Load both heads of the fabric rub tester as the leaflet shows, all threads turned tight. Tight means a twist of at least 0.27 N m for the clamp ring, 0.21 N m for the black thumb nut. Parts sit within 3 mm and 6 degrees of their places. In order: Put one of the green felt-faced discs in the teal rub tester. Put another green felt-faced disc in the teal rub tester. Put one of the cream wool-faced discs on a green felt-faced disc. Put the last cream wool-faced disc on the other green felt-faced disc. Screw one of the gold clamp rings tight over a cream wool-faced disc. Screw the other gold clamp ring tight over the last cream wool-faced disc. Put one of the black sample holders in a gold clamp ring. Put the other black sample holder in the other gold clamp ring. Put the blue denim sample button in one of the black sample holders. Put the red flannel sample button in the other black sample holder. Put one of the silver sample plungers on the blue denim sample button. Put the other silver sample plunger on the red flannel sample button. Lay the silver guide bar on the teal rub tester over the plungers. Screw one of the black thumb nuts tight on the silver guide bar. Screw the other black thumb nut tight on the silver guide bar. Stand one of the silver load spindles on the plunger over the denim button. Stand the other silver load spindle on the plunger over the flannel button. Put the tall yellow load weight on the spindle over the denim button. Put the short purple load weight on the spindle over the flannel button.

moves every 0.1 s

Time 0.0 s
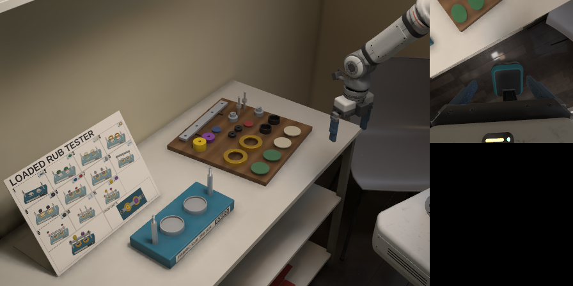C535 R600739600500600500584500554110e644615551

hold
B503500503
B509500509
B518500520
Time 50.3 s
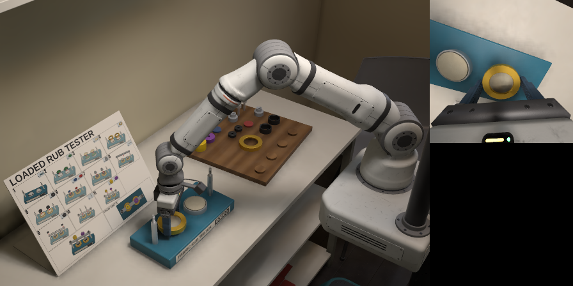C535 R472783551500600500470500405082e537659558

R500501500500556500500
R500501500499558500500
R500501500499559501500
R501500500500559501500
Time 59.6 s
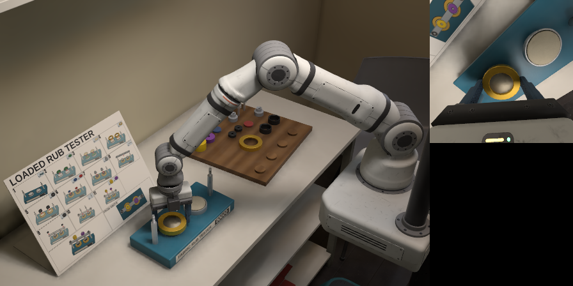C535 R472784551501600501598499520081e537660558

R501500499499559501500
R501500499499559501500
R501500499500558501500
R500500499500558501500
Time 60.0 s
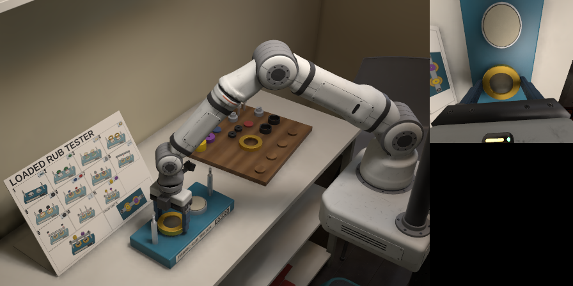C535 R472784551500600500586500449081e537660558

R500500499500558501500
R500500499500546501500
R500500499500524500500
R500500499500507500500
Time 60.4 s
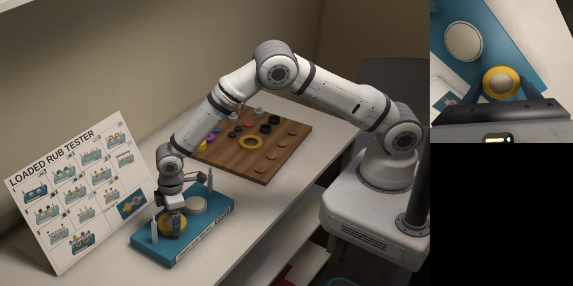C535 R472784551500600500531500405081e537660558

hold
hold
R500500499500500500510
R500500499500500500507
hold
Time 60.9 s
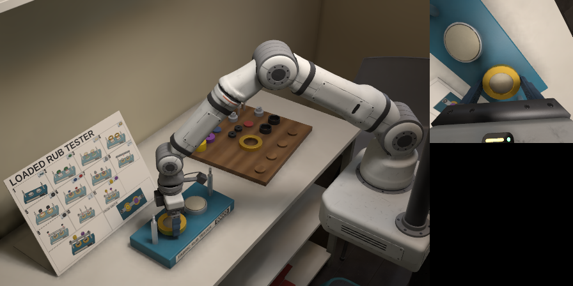C535 R472784551500600500530500405086e537660558

hold
R500499500500487500500
R500499500500466500500
R500500500500449500500
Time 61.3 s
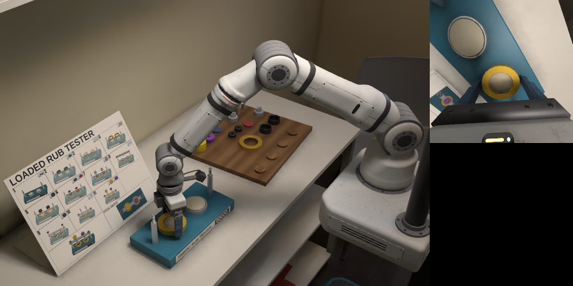C535 R472784551500600500542500409088e537660558

R500500500500443500500
R500500501500442500500
R500499500500442500500
R500500500500442500500
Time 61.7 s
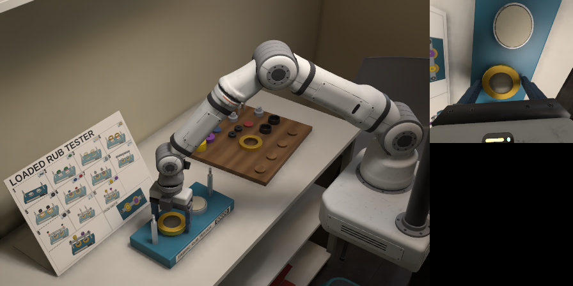C535 R472784551500600500597500477088e537660558

R500500500501442500500
R500500500501442500500
R500499500500443500500
R500500500500443500500
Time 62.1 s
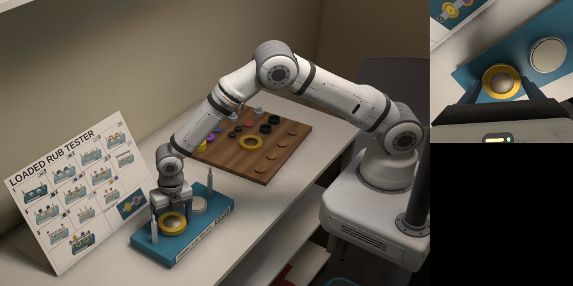C535 R472784551500600500583500555088e537660558

R500500500500442500500
R501500500501442500500
R501499500501442500500
R500500500500442499500
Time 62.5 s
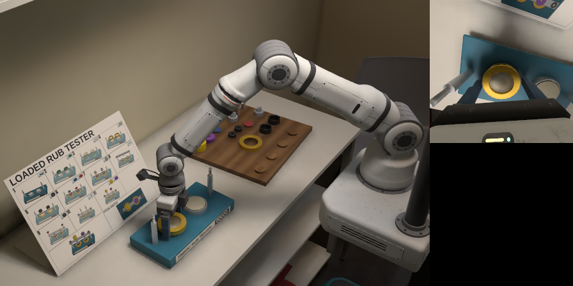C535 R472784551499600500516500599088e537660558

R500500500500442499500
R500500500500442500500
R500499500500442500500
R500500500501443500500
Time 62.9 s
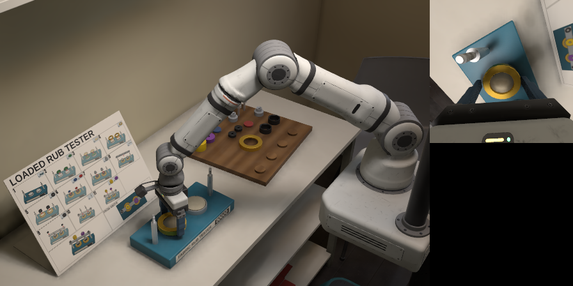C535 R472784551500600500438500579088e537660558

R500500500501443500500
R501500500500442500500
R500499500500442500500
R500500500500442500500
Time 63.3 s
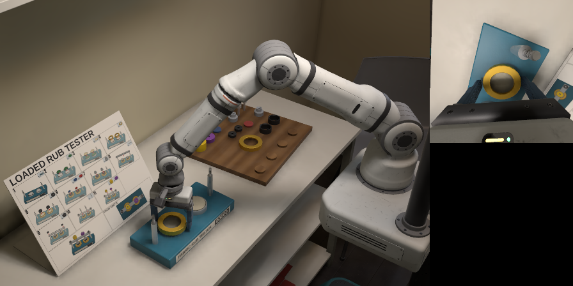C535 R472784551500600500400500509088e537660558

R500500500501442500500
R500500500501442500500
R500500500500442500500
R500500500500442500500
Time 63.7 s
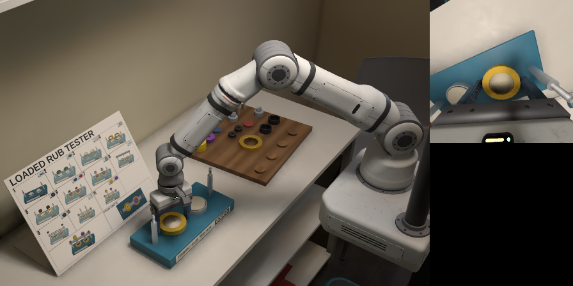C535 R472784551500600500426500433088e537660558

R500499500500443500500
R500499500500455500500
R500500500500476500500
hold
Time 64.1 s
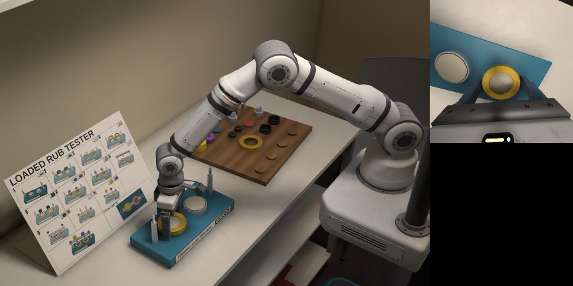C535 R472784551500600500477500403088e537660558

hold
R500499500500501500487
hold
R500499500500500500500
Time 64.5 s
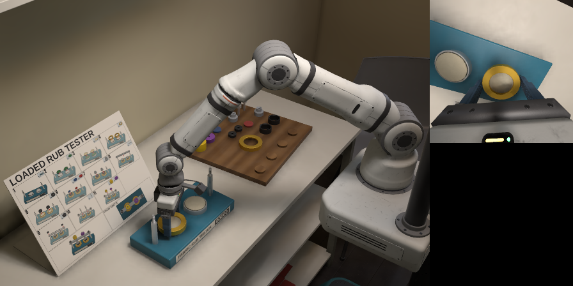C535 R472784551500600500479500402081e537660558

hold
R500500500500512500500
R500500500500534500494
R500500500500551500500
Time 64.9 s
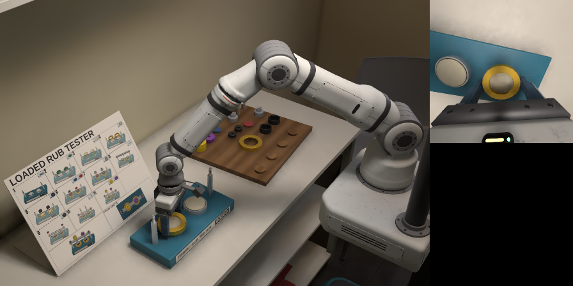C535 R472784551500600500459500409081e537660558

R500500500500557500500
R500500500500558500500
R500500500500558500500
R501500500500558501500
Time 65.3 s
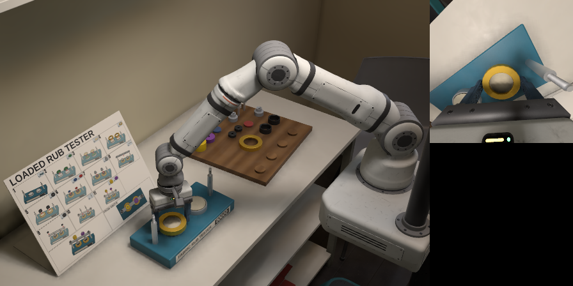C535 R472784551500600500405500467081e537660558

R501500500500558501500
R501500500499558501500
R501500500499558500500
R501500500499558500500
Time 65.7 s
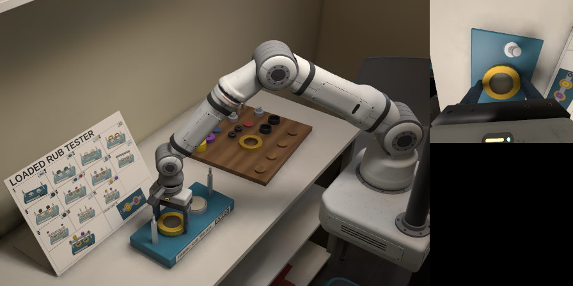C535 R472784551500600500412500547081e537660558

R501500500500558500500
R501500500500558500500
R501500500500557500500
R501500500500557500500
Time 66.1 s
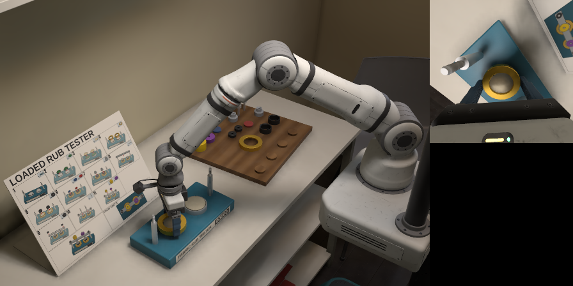C535 R472784551500600500474500597081e537660558

R501500500500558500500
R501500500500558501500
R501500499500558501500
R501500499499558500500
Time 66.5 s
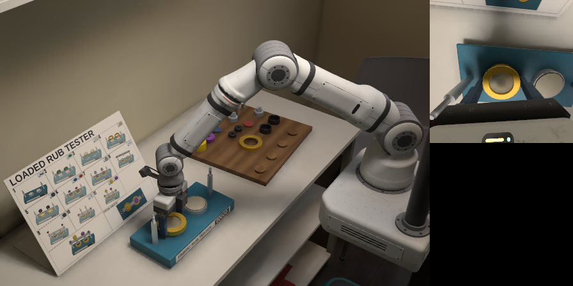C535 R472784551500600501553500585081e537660558

R501500499499558500500
R501500499499558500500
R501500499499558501500
R501500499499558501500
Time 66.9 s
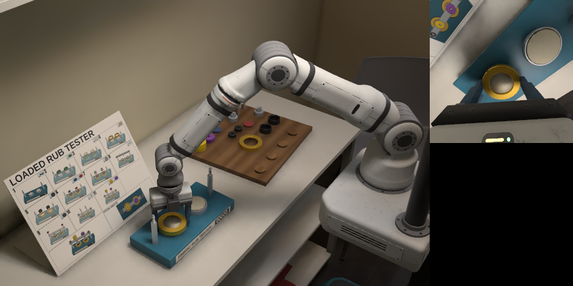C535 R472784551500600501598499518081e537660558

R501500499499558501500
R501500499499558501500
R501500499500558501500
R501500499500558501500
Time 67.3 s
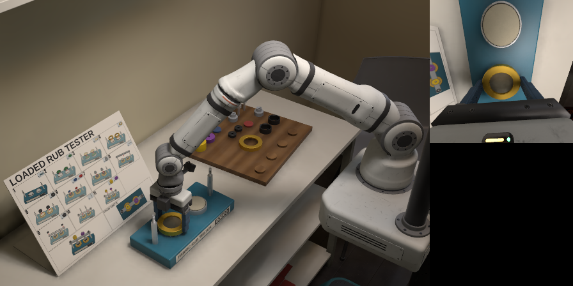C535 R472784551500600500580500440081e537660558

R501500499500558501500
R501500499500545501500
R501500499500523500500
R501500499500507500500
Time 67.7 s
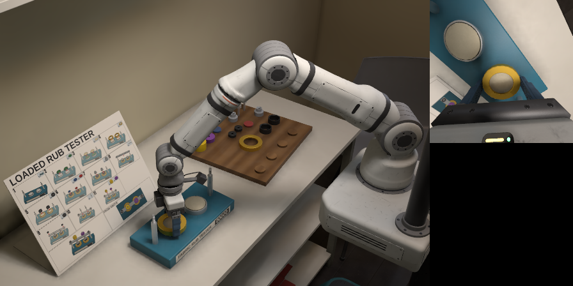C535 R472784551500600500531500405081e537660558

hold
hold
R501500499500499500510
R501500499500499500508
hold
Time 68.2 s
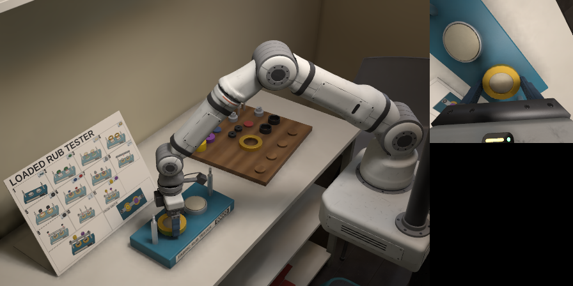C535 R472784551500600500530500405082e537660558

hold
R499499500
hold
R500499500500488500500
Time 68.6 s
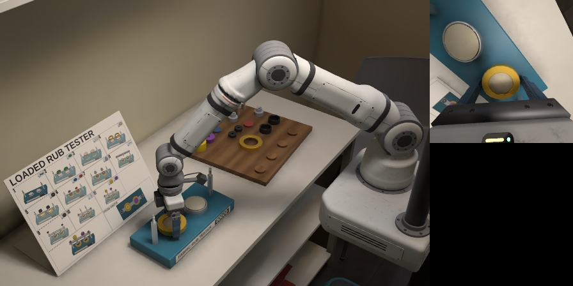C535 R472784551500600500531500405089e537660558

R500500500500466500500
R500500500500449500500
R500500500501443500500
R500500500501442500500
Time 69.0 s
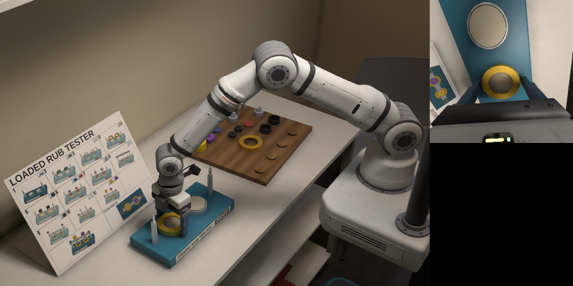C535 R472784551500600500580500440089e537660558

R500499500500442500500
R500500500500442500500
R500500501500442500500
R501500500500442500500
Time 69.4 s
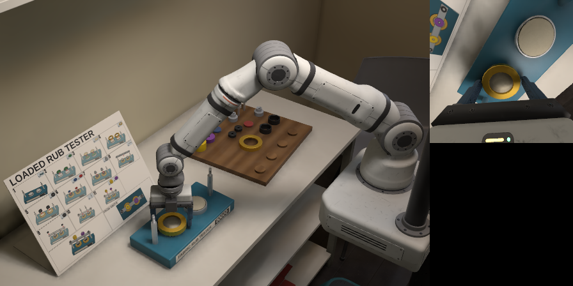C535 R472784551500600500598500518089e537660558

R500499500500443499500
R500499500501443500500
R500500500501442500500
R501500500500442500500
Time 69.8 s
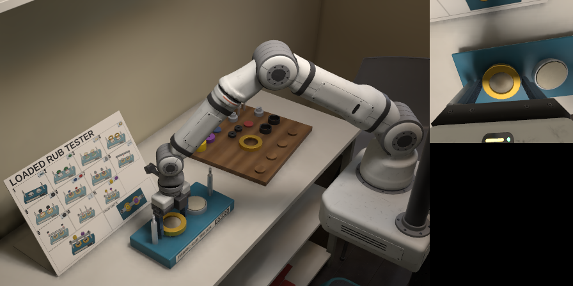C535 R472784551500600500554500584089e537660558

R500500500500442499500
R500500500500442500500
R500500500501442500500
R500499500501442500500
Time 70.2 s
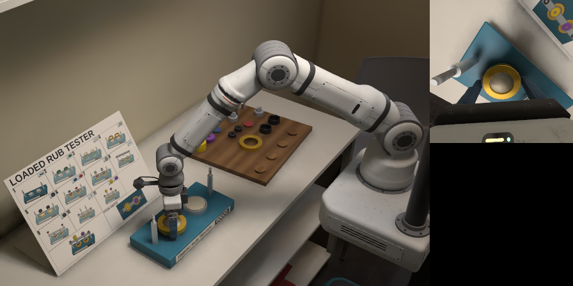C535 R472784551500600500475500597089e537660558

R500500500500442500500
R500500500500442500500
R500500500500443500500
R500499500501443500500
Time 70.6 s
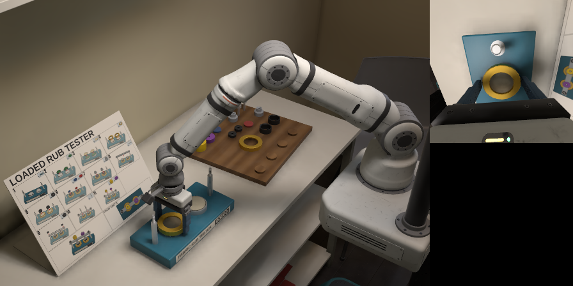C535 R472784551500600500412500548089e537660558

R500500500501442500500
R500500500500442500500
R500500500500442500500
R500499500500442500500
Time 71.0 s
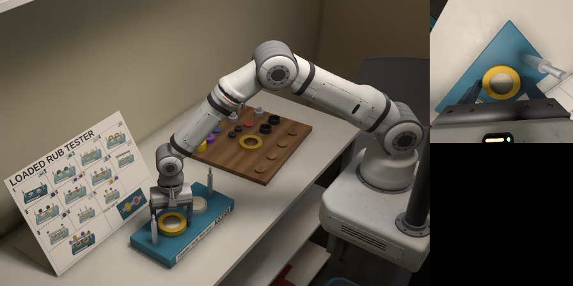C535 R472785551500600500405500468089e537660558

R501499500501442500500
R500500500501442500500
R500500500500442500500
R500500500500455500500
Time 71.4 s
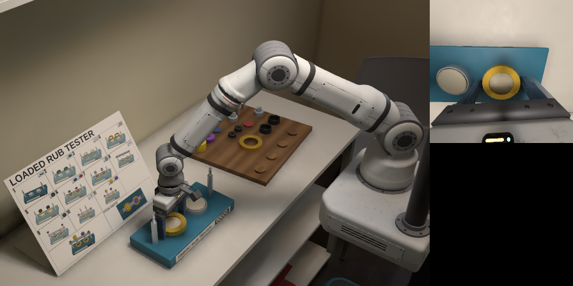C535 R472784551500600500459500409089e537660558

R500499500500477500500
hold
R500500500
R501500500500500500487
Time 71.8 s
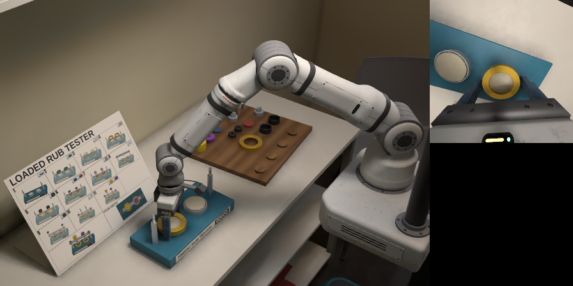C535 R472784551500600500479500402089e537660558

hold
R500500500
hold
hold
R500500500500500500493
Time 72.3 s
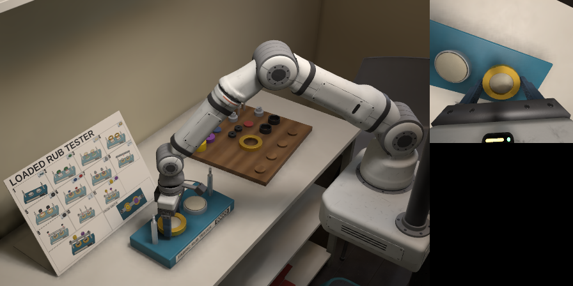C535 R472784551500600500479500402082e537660558

R500500500500510500504
R500500500500527500500
R500500500500541500500
R500500500500546500500
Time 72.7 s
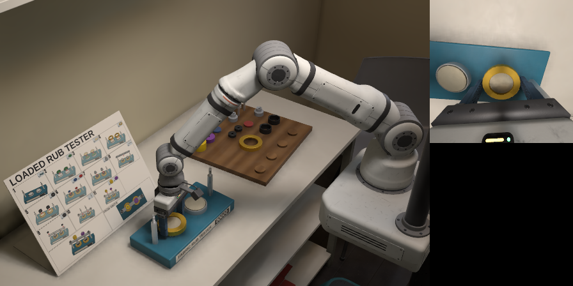C535 R472784551500600500449500414082e537660558

R500500500500546500500
R500500500500546500500
R500500500500546501500
R500500501500546501500
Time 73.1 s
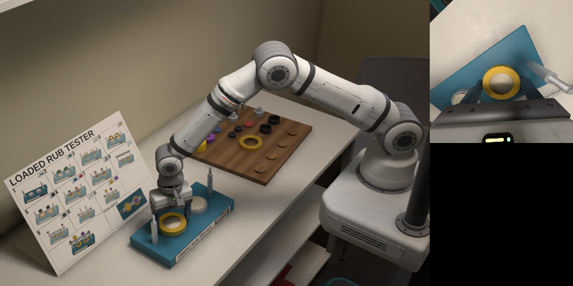C535 R472784550500600500407500463082e537660558

R500500501499542501500
R501500501499536500500
R501500500500532500500
R501500500500531500500
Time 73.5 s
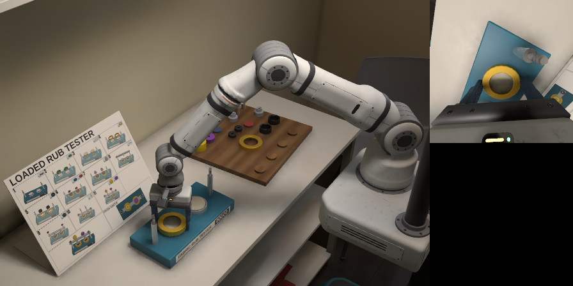C535 R472784551500600500401500514081e537660558

R501500500500531500500
R501500500500532500500
R501500501500525500500
R501500501500513500500
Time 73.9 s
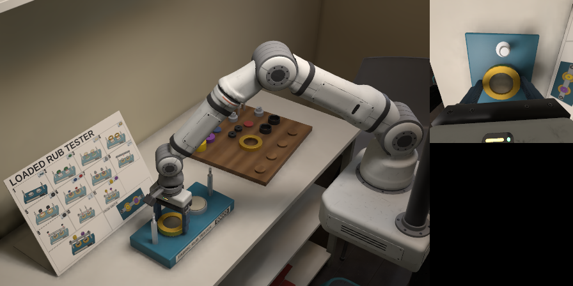C535 R472785551500600500414500552081e537660558

R501499500500504500500
hold
hold
R501499499500502500510
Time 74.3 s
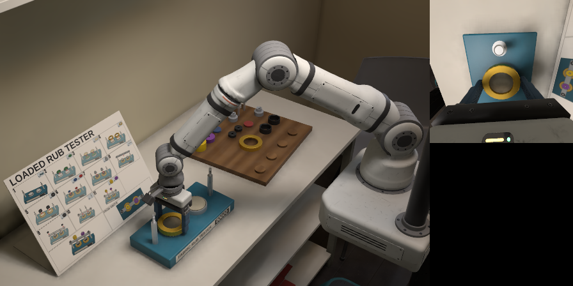C535 R472785551500600500416500554081e537660558

R501499499500502500509
hold
R500499500
hold
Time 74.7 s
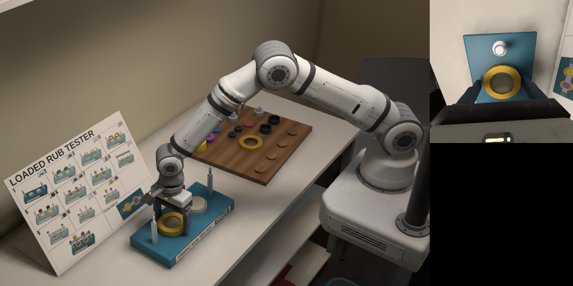C535 R472784551500600500416500555090e537660558

hold
R500500500
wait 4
R500491500
R502484502500499500500
R509483515500495500500
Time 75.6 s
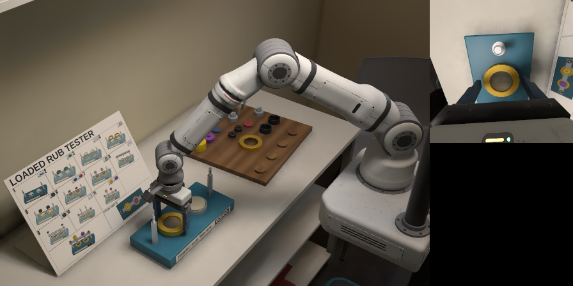C535 R472781551500600500416500555090e538658558

R518490531500492500500
R524495543500489500500
R526498547500487500500
R528500548500487500500
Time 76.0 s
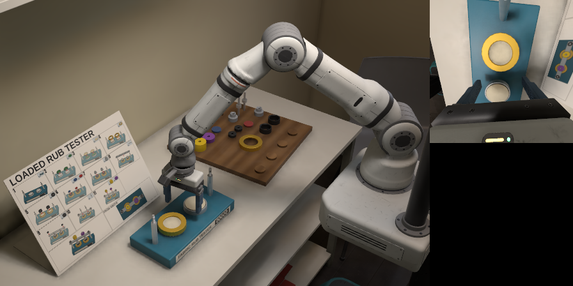C535 R481779566500600500409500542090e543651567

R528501549500487499500
R528500550501487499500
R528500549501487500500
R528500549500487500500
